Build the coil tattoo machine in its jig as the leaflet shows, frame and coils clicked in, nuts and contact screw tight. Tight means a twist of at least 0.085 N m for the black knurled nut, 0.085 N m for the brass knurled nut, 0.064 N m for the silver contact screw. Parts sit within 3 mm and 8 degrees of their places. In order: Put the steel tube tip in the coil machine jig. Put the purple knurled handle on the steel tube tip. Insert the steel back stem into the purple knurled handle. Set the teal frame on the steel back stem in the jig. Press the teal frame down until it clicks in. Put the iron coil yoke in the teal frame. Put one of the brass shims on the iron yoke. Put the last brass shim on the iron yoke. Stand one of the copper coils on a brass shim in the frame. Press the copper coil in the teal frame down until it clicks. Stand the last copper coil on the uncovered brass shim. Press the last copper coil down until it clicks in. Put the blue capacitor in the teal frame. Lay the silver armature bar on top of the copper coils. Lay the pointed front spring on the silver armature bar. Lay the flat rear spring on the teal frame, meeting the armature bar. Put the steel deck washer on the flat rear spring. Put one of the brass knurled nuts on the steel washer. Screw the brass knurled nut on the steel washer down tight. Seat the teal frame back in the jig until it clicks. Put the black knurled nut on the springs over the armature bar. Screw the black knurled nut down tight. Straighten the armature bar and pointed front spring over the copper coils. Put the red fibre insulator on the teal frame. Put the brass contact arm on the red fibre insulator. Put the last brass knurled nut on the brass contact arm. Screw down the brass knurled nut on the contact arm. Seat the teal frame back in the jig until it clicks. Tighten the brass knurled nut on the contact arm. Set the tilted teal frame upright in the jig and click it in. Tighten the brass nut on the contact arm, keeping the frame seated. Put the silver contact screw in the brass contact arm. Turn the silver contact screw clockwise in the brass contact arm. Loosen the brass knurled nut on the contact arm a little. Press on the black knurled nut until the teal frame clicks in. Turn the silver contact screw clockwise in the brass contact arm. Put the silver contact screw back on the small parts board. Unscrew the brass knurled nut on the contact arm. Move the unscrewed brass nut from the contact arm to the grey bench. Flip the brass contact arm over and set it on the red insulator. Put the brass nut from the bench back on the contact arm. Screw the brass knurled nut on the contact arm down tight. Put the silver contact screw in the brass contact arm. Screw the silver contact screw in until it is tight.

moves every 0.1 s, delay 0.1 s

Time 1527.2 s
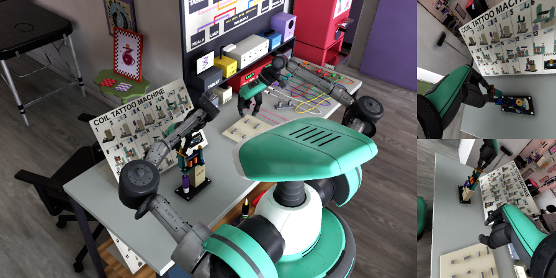C541 R534707531501600499402500480014t515526625i515568625m506543574r490540566l479539559e625682499 L473711487504600502598497483003t514467624i516442626m507455564r490458558l478459552e456665404

L502501499498463499500
L501500499498467499500
L501500499498470499500
L501501500499472499500
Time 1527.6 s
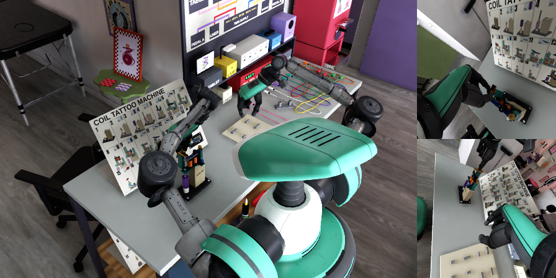C541 R534707531501600499402501480014t515526625i515568625m506543574r490540566l479539559e625682499 L473711487504600502595496532003t514467624i516442626m507455564r490458558l478459552e466667414

L501500500499474499500
L501500500500483499500
L501500500500493500500
hold
